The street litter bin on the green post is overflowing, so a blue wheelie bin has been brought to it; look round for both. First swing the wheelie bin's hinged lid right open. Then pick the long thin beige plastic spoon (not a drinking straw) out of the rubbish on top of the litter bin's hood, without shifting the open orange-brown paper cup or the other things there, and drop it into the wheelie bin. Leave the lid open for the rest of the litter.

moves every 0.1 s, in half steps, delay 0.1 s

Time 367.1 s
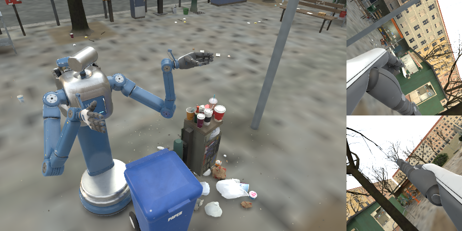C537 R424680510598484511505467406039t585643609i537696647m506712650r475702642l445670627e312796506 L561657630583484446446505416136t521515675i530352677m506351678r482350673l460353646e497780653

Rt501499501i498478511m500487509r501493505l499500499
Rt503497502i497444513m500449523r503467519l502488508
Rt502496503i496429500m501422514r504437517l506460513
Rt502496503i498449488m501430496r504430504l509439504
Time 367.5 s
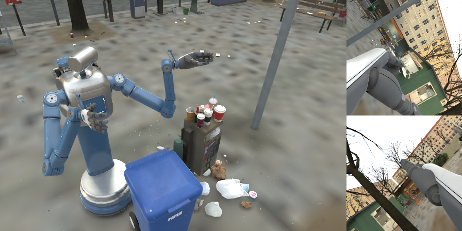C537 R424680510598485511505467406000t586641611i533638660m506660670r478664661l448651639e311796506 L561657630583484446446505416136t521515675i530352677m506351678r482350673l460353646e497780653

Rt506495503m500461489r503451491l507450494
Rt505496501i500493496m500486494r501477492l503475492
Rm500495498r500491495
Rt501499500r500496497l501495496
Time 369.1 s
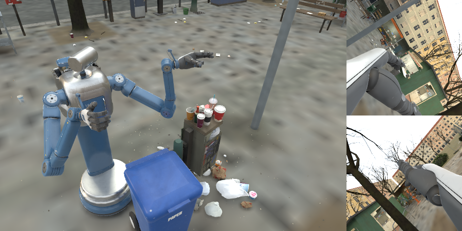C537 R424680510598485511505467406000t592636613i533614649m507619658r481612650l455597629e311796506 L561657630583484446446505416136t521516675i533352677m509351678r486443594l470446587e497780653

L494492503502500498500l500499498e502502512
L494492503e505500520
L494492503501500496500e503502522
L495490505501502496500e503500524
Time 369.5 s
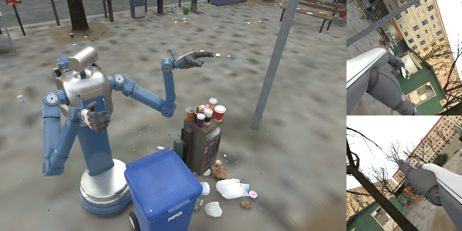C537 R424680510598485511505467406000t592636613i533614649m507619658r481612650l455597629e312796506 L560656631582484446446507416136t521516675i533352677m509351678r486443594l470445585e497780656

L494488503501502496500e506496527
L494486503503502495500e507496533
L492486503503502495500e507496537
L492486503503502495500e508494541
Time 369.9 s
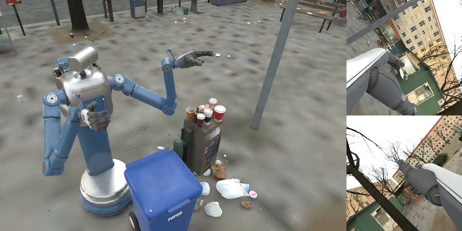C537 R424680510598485511505467406000t592636613i533614649m507619658r481612650l455597629e311796506 L560654631581482444445510417136t521516675i533352677m509351678r486443594l470445585e499779663

L492486503503502494500e506494546
L492484501505502493500e507492550
L492484501505502493500e507488551
L490484499505504495500e508486555
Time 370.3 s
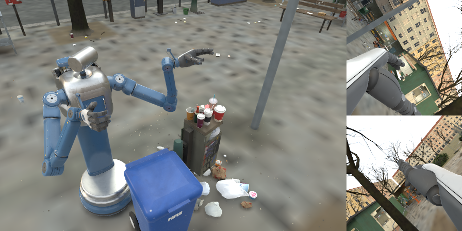C537 R424680510598485511505467406000t592636613i533614649m507619658r481612650l455597629e311796506 L560652631580481443445515418136t521516675i533352677m509351678r486443594l470445585e501776673

L490486499507504495500e506484560
L490484497507504493500e505480562
L489486495507504493500e503478566
L489486493507506495500e503474566
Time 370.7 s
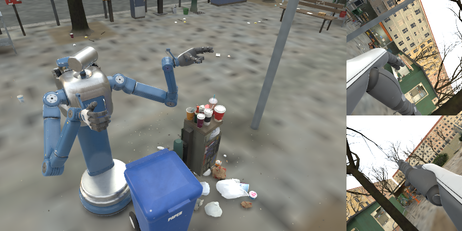C537 R424680510598485511505467406000t592636613i533614649m507619658r481612650l455597629e311796506 L559650630578480440444521420136t521516675i533352677m509351678r486443594l470445585e502772686

L487486494509506495500e501470566
L487488492510506497500e501466566
L488490489510506497500e498462571
L488492488510506497500e496460571
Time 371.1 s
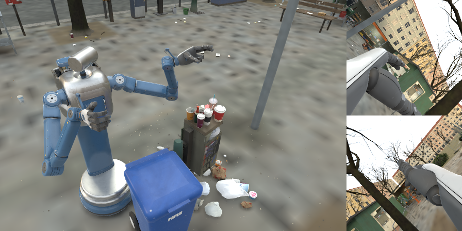C537 R424680510598485511505467406000t592636613i533614649m507619658r481612650l455597629e311796506 L557648628575482436441527424136t521516675i533352677m509351678r486443594l470445585e502764700

L488492488510506497500e494456570
L486494488510506499500e493452568
L488496486510506499500e491448566
L488498484512508500500e488446562
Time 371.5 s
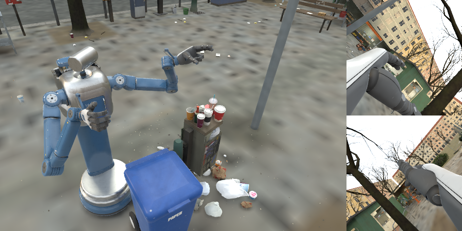C537 R424680510598485511505467406000t592636613i533614649m507619658r481612650l455597629e311796506 L555648625572485432439533428136t521516675i533352677m509351678r486443594l470445585e501755715

L488500484512508500500e485442563
L488502484512506502500e484440561
L488506484510506503500e482436557
L490506483510506503500e479432555
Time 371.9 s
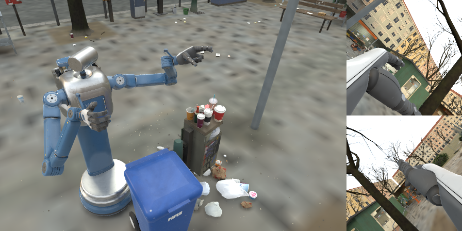C537 R424680510598485511505467406000t592636613i533614649m507619658r481612650l455597629e311796506 L554649621569491428436537433136t521516675i533352677m509351678r486443594l470445585e497742727

L490508483513506504500e477430554
L490510485513504504500e476428548
L490512485511504505500e474426544
L490514485511504507500e471424540
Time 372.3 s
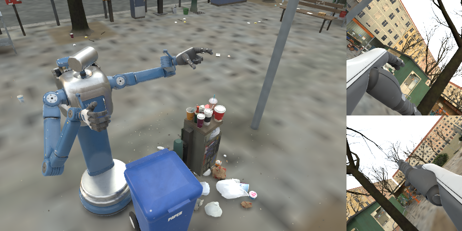C537 R424680510598484511505467406000t592636613i533614649m507619658r481612650l455597629e311796506 L553652617567498426433540438136t521516675i533352677m509351678r486443594l470445585e493728737

L490514487511504507500e471424536
L490514489511504507500e468422533
L493514491509502507500e468420529
L493516491509500507500e469422523
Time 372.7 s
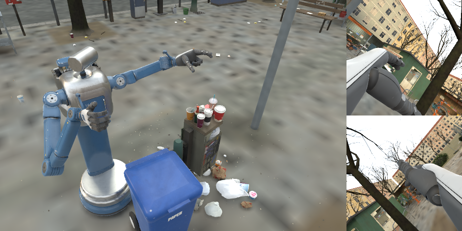C537 R424680510598484511505467406000t592636613i533614649m507619658r481612650l455597629e311796506 L552656614566506425430541442136t521516675i533352677m509351678r486443594l470445585e486713744

L491518491509500507500e468422517
L491516491509502509500e468426515
L493514493509500509500e469430512
L493516495509500507500e470432504
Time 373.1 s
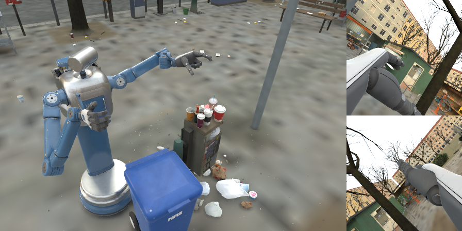C537 R424680510598484511505467406000t592636613i533614649m507619658r481612650l455597629e311796506 L552661612565514425427540445136t521516675i533352677m509351678r486443594l470445585e480699747

L493516495507500507500e470434502
L494514497507498507500e473438498
L494514497507498507500e475442495
L494512497507498507500e475444493
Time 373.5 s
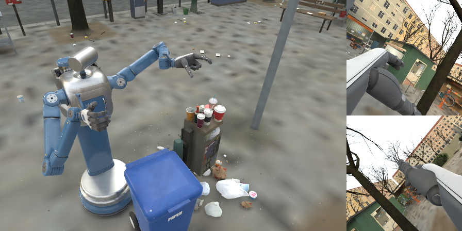C537 R424680510598485511505467406000t592636613i533614649m507619658r481612650l455597629e311796506 L551665611565520426426539446136t521516675i533352677m509351678r486443594l470445585e474687748

L494512499505498505500e477448491
L494510499505498505500e479452491
L494508499505498505500e480456489
L494506499505498505500e482460488
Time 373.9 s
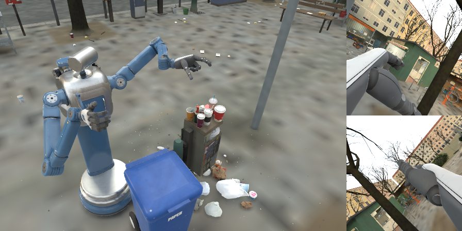C537 R424680510598485511505467406000t592636613i533614649m507619658r481612650l455597629e311796506 L551668610565525428425538446136t521516675i533352677m509351678r486443594l470445585e469677747

L494506501e484464488
L494504501503498504500e486468490
L494504501503498504500e490472487
L494504501e492476489
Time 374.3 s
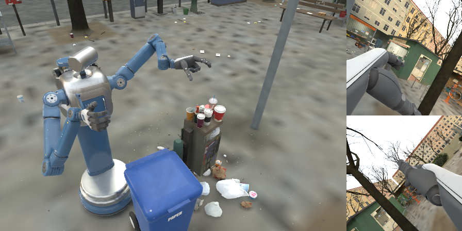C537 R424680510598485511505467406000t592636613i533614649m507619658r481612650l455597629e311796506 L551670610565528429425537445136t521516675i533352677m509351678r486443594l470445585e465671746

L494502501502498502500e494480489
L494502501e497486490
Le499490492
hold
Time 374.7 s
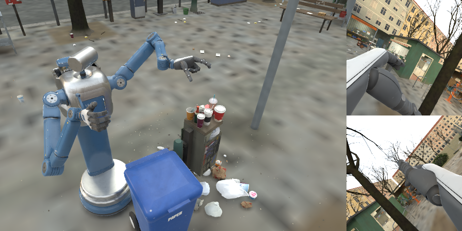C537 R424680510598485511505467406000t592636613i533614649m507619658r481612650l455597629e311796506 L551671610565529430425537445136t521516675i533352677m509351678r486443594l470445585e463668745

hold
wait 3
L492496501
L490494503
hold
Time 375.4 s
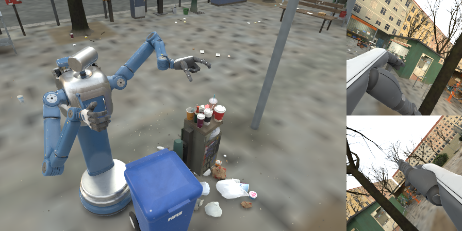C537 R424680510598485511505467406000t592636613i533614649m507619658r481612650l455597629e311796506 L550671610565529430425537445136t521516675i533352677m509351678r486443594l470445585e463668745

hold
hold
hold
R496502501 L496500499
R494510501e500514502 L496508501e505508493
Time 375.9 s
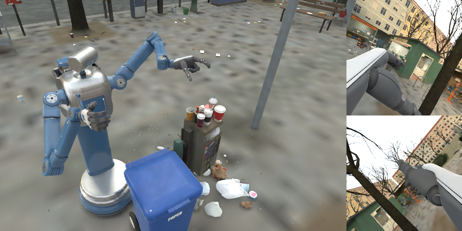C537 R424680510598485511505467406000t592636613i533614649m507619658r481612650l455597629e311797506 L550671610565529430425537445136t521516675i533352677m509351678r486443594l470445585e463668745

R494522501e502526500 L494520501e503522494
R496534501e502538500 L494534501e503538494
R496544501e500548502 L496542501500500500500e507546493
R496554501e497556508 L498552500e511552494
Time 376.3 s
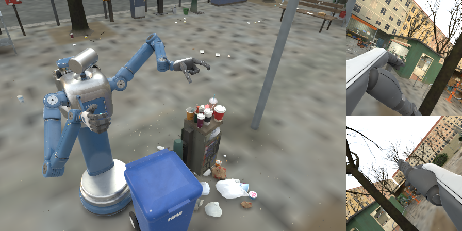C537 R424686510598485511505467406000t592636613i533614649m507619658r481612650l455597629e311804506 L550677610565529430425537445136t521516675i533352677m509351678r486443594l470445585e463675745

R496552501e497556508 L496552501e509550495
R496546503e501550504 L494546501e507546495
R494540503e502544500 L494540503e503542495
R494540501e500544500 L494538503e503542494
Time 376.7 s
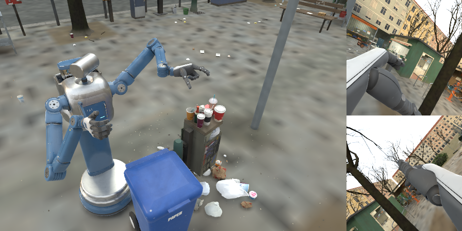C537 R424697510598485511505467406000t592636613i533614649m507619658r481612650l455597629e311814507 L550688610565529430425537445136t521516675i533352677m509351678r486443594l470445585e464685745

R496540501e500544502 L496540501e505542493
R496540501e500542500 L496538501e505542493
R496540501e502544500 L496540501e505542493
R496540501e502544500 L496538501e503542494
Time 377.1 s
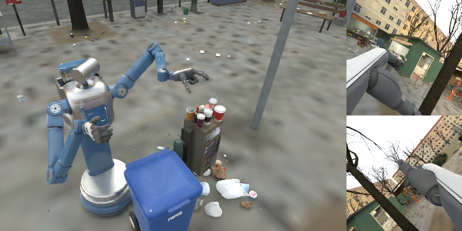C537 R424705510598485511505467406000t592636613i533614649m507619658r481612650l455597629e311823507 L550696610565529430425537445136t521516675i533352677m509351678r486443594l470445585e464694745

R496540501e502544500 L494538501e505542493
R496542501e500544502 L494540501e505544495
R496542501e500546502 L496540501e505544495
R496542501e500546502 L496540503e505542493
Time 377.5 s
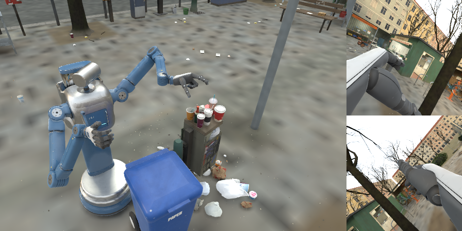C537 R424715510598485511505467406000t592636613i533614649m507619658r481612650l455597629e311832507 L550705610565529430425537445136t521516675i533352677m509351678r486443594l470445585e464703745

R496538501e502542500 L496538501e503540494
R496536501e502540498 L496536501e503540494
R496530501e505534493 L496528501e499536494
R496520501e505524495 L496516501e499524494
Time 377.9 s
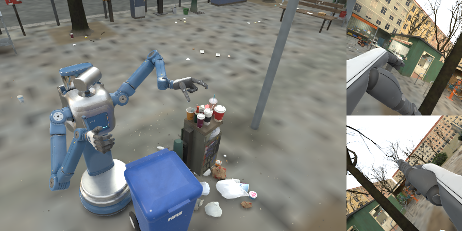C537 R424723510598484511505467406000t592636613i533614649m507619658r481612650l455597629e311840507 L550714610565529430425537445136t521516675i533352677m509351678r486443594l470445585e463711745

hold
L494498503
hold
hold
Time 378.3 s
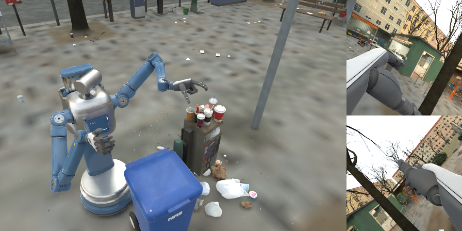C537 R424724510598484511505467406000t592636613i533614649m507619658r481612650l455597629e312841506 L550715610565529430425537445136t521516675i533352677m509351678r486443594l470445585e463712745

hold
R518510496499500504500r500499500 L503508520501496506500t500498501i501504501m500502500e515524506
R539524491497498510500i500498499m500499499r500498499l500499500 L508520541502492512500t500495501i501505501m500506500e519546520
R563538487494498517500 L515532565502488518500t500492501i500507501m500509500e506542527
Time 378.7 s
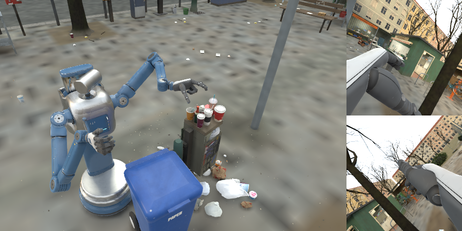C537 R427726509599487511506467406000t592636613i533614649m507619658r481611650l455597629e312840506 L550716613566531432425535444136t521515675i534355678m509352678r486443594l470445585e464717748

R572548484493498523500i500492494m500491493r501492494l501493494 L517542576503486522500t500493501i500507500m500510500e486520528
R578556479493498525500i500499500m500498500r500499500l500499499 L514548585505484523500t500492501i500508500m500510500e472506530
R580562479493496525500i500501501m500500501r500500501l500501501 L508552588505482523500t500491500i500508499m500510500e468500529
R580568479492496527500 L507554590506480525500i500509500m500510500e467496525
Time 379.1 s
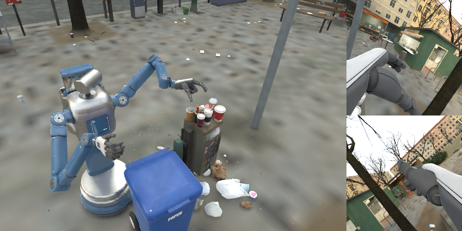C537 R443737506599503513513464408000t592636613i533610647m507614655r482607648l455594627e313836503 L554727629566542438426525437119t521505677i534365678m509366678r486443594l470445585e459721755

R580568479492498527500i500499500m500499500r500499500l500499500 L504558588506480525500i500510500m500510500e465492523
R576570477492498527500m500499500 L500560589506482525500t500499498i500510500m500511500e465492521
R576574479492498529500i500498499m500498499 L498562587506482525500t500495500i500510500m500511500e465492521
R572576480492498529500 L494562588506482525500t500491500i500510500m500511500e466492517
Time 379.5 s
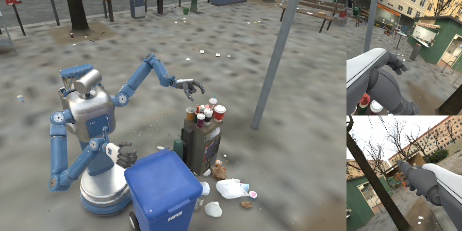C537 R460753502596523515523462410000t592636613i533610647m507615656r481607649l455594628e316829500 L556740647565555448431514429099t522498676i534378678m509379678r486443594l470445585e450721762

R570578480492498529500i500498499m500498499r500498499l500499499 L492564586508482525500t500490500i500511500m500510500e468490515
R566582479492498529500i500499500m500499500 L487564583508484525500t500489500i500511500m500510500e469492512
R563582477490498530500i500494496m500494496r500494495l501495496 L485564581505484523500t500489500i500511500m500511500e471492512
R561586477490498530500i500499500m500499500r500499499l500499500 L483568581505482523500t500489500i500510500m500511500e473492510
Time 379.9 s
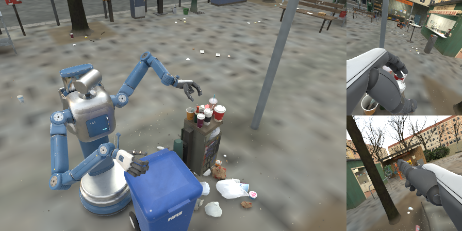C537 R475771497589543516533463413000t592636613i533608646m507613655r481605647l455593627e321823499 L554755665560567456438505422072t522486676i534392678m509393678r486443594l470445585e442720766

R557586478490498530500i500499500m500499500r500499500l500499500 L481568581505482523500t500489500i500510500m500511500
R556590478490498530500i500501501m500501501 L479570580507484523500t500489500i500510500m500505500
R553590476490498530500i500499499m500499499r500499500e543472504 L476568576505484523500t500489500i500505500m500505500
R549592477490498532500e543468504 L476566572505484523500t500489500i500504500
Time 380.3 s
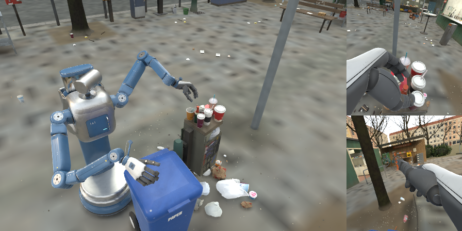C537 R487791492577562514543465417000t592636613i533606645m507611654r481603646l456591626e329818499 L550770682553577465447498415046t522472677i534405678m509404678r486443594l470445585e435720770

R545594478490498532500i500498499m500498499r500498499l500499499e547470507 L475560566505486522500t500489500m500503500
R541596476490498532500 L477550556504488518500t500493499i499506499m500505499r499500498l501500498
R539598476490498532500i500496498m500495497r501496497l501496498 L481536541504492514500t500501500i500501500m500501500r499500500l501500500
R537598475488498532500i500499500m500499499r500499499l500498499 L489518522503496508500t499500500
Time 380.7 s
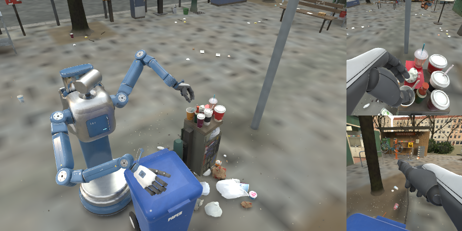C537 R496812487561578512552471420000t592636613i533604644m507608653r482601645l456590625e338812500 L546783695545584471456493411029t522460676i533410678m509410678r486443593l470445584e430719771

R533600477489498534500m500499500r500499500l500499500e562474524 Lt500493499i500502500m500502499r500499500l500500499
R529602476489498534500i500501500 Lt502481496i499509498m500508497r500500496l500500496
R527602476489498534500 Lt500500501i500499500m500499500r501500500l500499500
R523604475489496534500 Lr500500502l500500502
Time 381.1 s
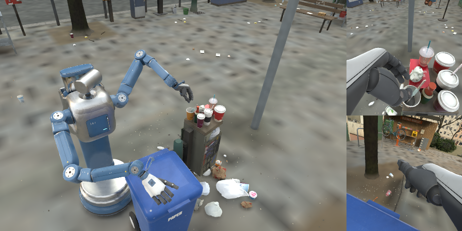C537 R503834481540591507560480423000t592636613i533603644m507607652r482599645l456588625e350808506 L545785697544586472457493410014t522449674i533415677m509414676r486443591l470445582e430719771

R521602477487496534500
R517600475487498534500e583474557 Lt500503500
R513594480486498532500e587462561 Ll501500500
R507574481487498526500e579462558
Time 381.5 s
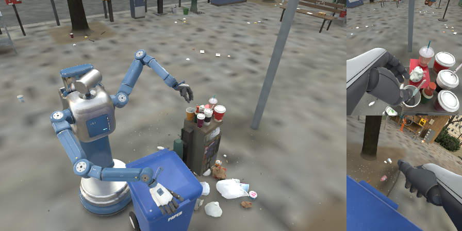C537 R506856476516599501567491426000t592636613i533603643m507607652r482599645l456588625e366802516 L545785697543586472457493410029t521459677i533409678m509408677r486443594l469445585e430719771

R504552487491498519500e569470557
R501524492e539482537
R498504498
hold
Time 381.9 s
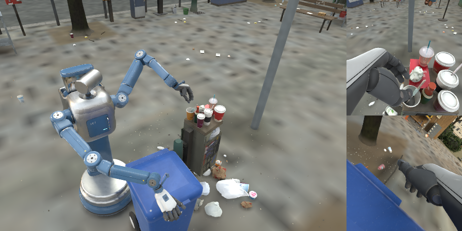C537 R507866473503600497569496427000t592636613i533603643m507607652r482599645l456588625e374798522 L545785697543586472457493410029t521459676i533408678m509408677r486443594l470445585e430719771

hold
hold
hold
R497496505 L498498502
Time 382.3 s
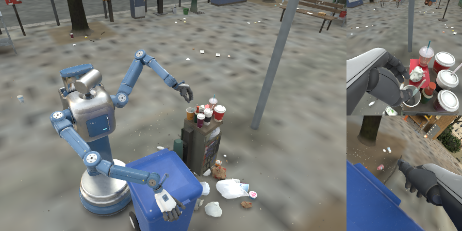C537 R507866473504600496568495427000t592636613i533603643m507607652r482599645l456588625e373798522 L545785697543586472457493410029t521459676i533408678m509408678r486443594l470445585e430719771

R495494505 L500498502
hold
hold
L496498501
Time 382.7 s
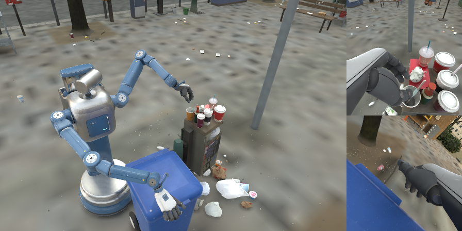C537 R507866473504600496568495427000t592636613i533603643m507607652r482599645l456588625e373798521 L545785697543586472457493410029t521459676i533408678m509408678r486443594l470445585e430719771

hold
R497506508
R499522520
R502540526
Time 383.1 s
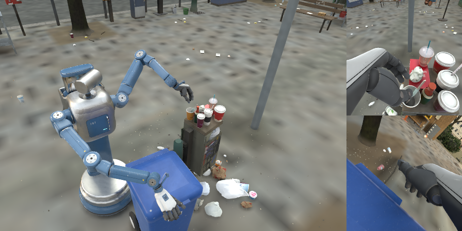C537 R507868475504600497568495427000t592636613i533603643m507607652r482599645l456588625e373800522 L545785697543586472457493410029t521459676i533408678m509408678r486443594l470445585e430719771

R501552520
R496552515
R491550511
R488534514
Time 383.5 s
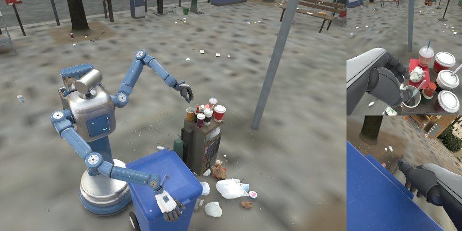C537 R507879478504600497568495427000t592636613i533603643m507607652r482599645l456588625e374805524 L545785697543586472457493410029t521459676i533408678m509408678r486443594l470445585e430719771

R485518522
R482500527 L496496501
R483486523
R486468516500498502500
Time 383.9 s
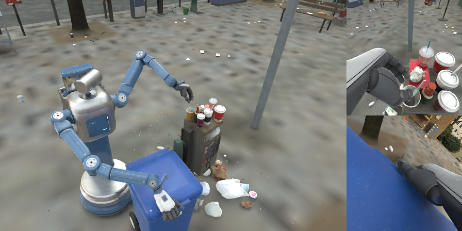C537 R505881483505600496568494427000t592636613i533603643m507607652r482599645l456588625e369808521 L545785697543586472457493410029t521459676i533408678m509408678r486443594l470445585e430719771

R491448507e501472490
R497422506i499498499e502458488
R497404506i499497499e501438482
R493396509500500498500i500497499e501434480
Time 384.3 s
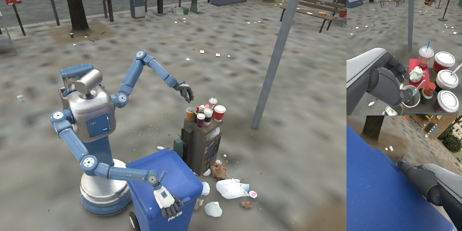C537 R504869484503600496569495427000t592636613i532605644m507607652r482599645l456588625e367801516 L545785697543586472457493410029t521459676i533408678m509408678r486443594l470445585e430719771

R489388512i500496499e497434480
R488382516500498500500i500496498
R484380518500494500500
R481380521500488498500
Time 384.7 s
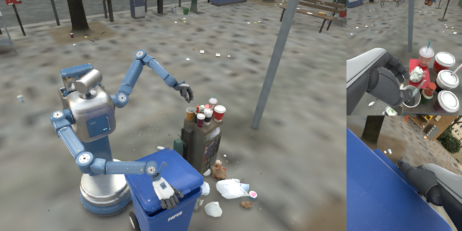C537 R502846487504600496570495428000t592636613i532603644m507607652r482599645l456588625e364788511 L545785697543586472457493410029t521459676i533408678m509408678r486443594l470445585e430719771

R477382523500482498500e474448475
R473382526498476498500
R472384528500476498500
R470388534500476498500
